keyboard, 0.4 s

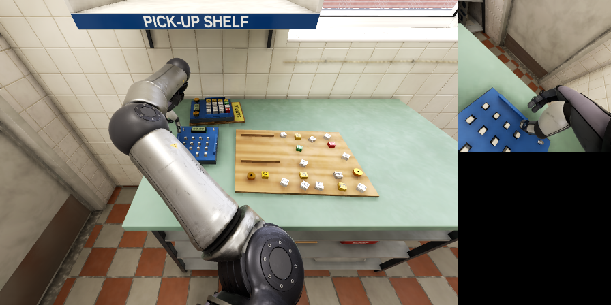R -195 389 500, 26 96 -13, -96 27 3, 24, tips 12 21 105, 19 57 105, 6 58 105, -8 34 55. Base. Head -67 45. Camera 463, 0 70 71, 100 0 0

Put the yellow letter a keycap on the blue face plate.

> d58 r5 w5 i1 e20 j2 z7
